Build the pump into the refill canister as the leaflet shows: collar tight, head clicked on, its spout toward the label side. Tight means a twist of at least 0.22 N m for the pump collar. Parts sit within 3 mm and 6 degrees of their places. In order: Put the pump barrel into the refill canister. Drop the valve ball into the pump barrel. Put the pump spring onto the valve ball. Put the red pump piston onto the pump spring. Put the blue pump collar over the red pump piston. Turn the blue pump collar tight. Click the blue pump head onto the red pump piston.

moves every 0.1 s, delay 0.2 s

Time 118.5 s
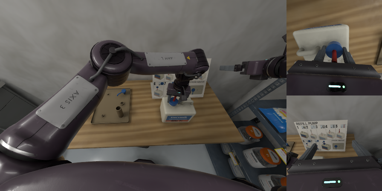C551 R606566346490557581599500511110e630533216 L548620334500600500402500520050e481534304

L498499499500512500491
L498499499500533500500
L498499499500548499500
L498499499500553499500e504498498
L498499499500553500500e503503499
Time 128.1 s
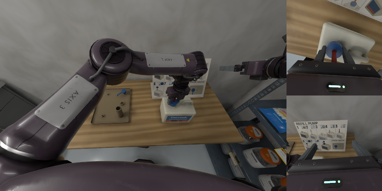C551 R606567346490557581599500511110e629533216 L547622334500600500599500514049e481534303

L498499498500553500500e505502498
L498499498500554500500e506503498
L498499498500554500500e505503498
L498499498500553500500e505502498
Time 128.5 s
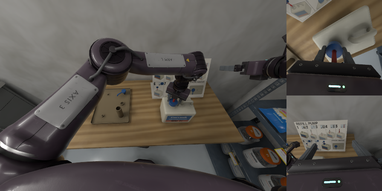C551 R606567346490557581599500511110e629533216 L548622334500600500578500437049e481533304

L498499498500553500500e505502498
L498499498500554500500e504502498
L498499498500554500500e504503498
L498499498501549500500
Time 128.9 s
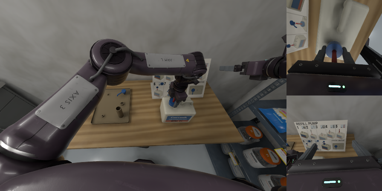C551 R606567346490557581599500511110e629533216 L548622334500600500507500400049e481534304

L498499498501541500500e506499497
L498499498501533500500e504504499
L498499498501526500500
L498499498500519500500e505503498
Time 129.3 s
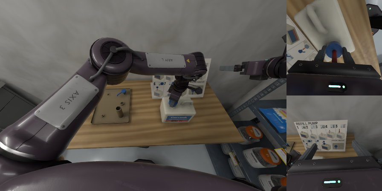C551 R606567346490557581599500511110e629533216 L547622334500600500442500418049e481533303

hold
hold
hold
L498499498500502500514
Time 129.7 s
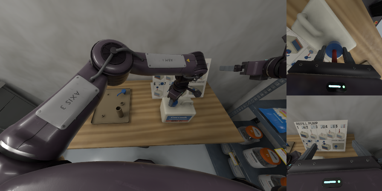C551 R606567346490557581599500511110e629533216 L548622334500600500427500431050e481534303

hold
hold
hold
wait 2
L499493499
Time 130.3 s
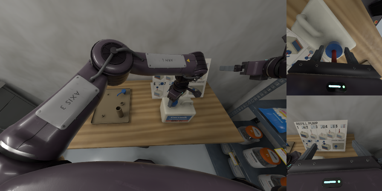C551 R606567346490557581599500511110e629533216 L547622334500600500426500432064e481534304

L499481499
L497468499500499498500e497478496
L495459499499496497500e491468494
L485466504499491495500e476477503
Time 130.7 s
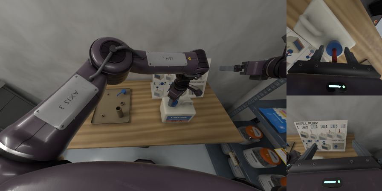C551 R606567346490557581599500511110e629534216 L548618334500600500426500433064e481532303

L471487512498487492500e457494516
L460505520497486490500
L455513523497485490500
L454515522497485491500
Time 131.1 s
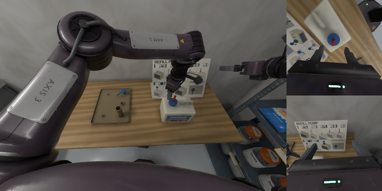C551 R606567346490557581599500511110e629534217 L541606338508600499435505424064e468522306

L456514520498486491500
L457514520498486491500e449524504
L456514521498486490500e450523499
L454515523498485490500e455521495
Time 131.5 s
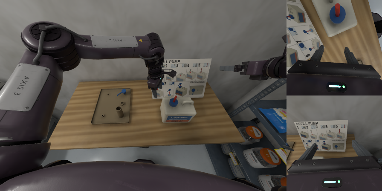C551 R607567346490557581599500512110e630533216 L523612347523597499455509411064e443528311

L454514524498485491500
L455514523498486491500
L456514522498486491500
L455514522498485491500
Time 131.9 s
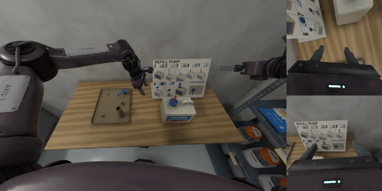C551 R607567346490557581599500511110e630533216 L503619358536593502478511403064e421538310

L455514523498485490500
L454514524498486490500
L454514524498486491500
L458515522498486491500
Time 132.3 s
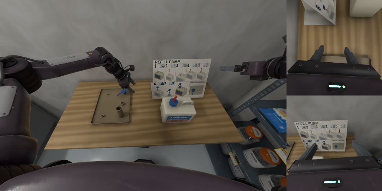C551 R607567346490557581599500511110e630533216 L484626369548587508501509400064e407546304

L462519520498485490500
L472521514498487492500
L485521507499490494500
L496516503500494496500
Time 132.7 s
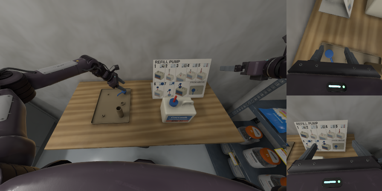C551 R607567346490557581599500511110e630533216 L466633379558580517524503403064e400553299

L499508500
L500500499
hold
hold
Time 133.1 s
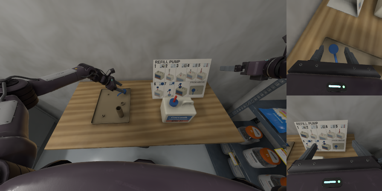C551 R607567346491557581599500511110e630533216 L462640382561577521533500406064e399558297

hold
hold
L501499499
hold
hold
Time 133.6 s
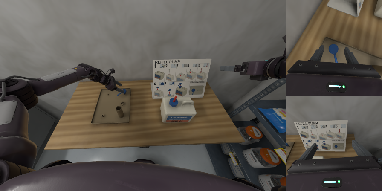C551 R607567346491557581599500511110e630533216 L462640382561577522533500406064e399558297

L500499499
hold
L500501500500500500488
L503508501
L507517502
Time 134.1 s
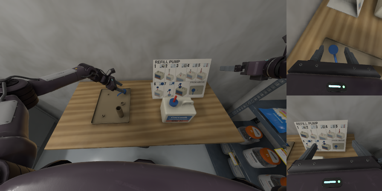C551 R607567346490557581599500511110e630533216 L462640382561577522533500406064e399558298

L506520502
L503518501
L500510499
hold
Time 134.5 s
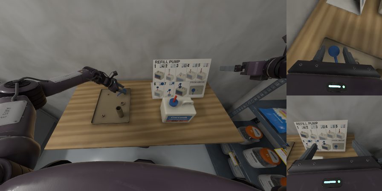C551 R607567346491557581599500511110e630533216 L465647383561577521533500406052e403561300

hold
L499499499
hold
hold
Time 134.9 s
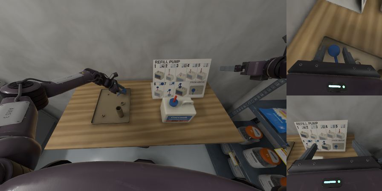C551 R607567346491557581599500511110e630533216 L465649383561577521533500406052e404563300

hold
hold
L499499499500500500460
L499499499500500500460
L500499499500500500460
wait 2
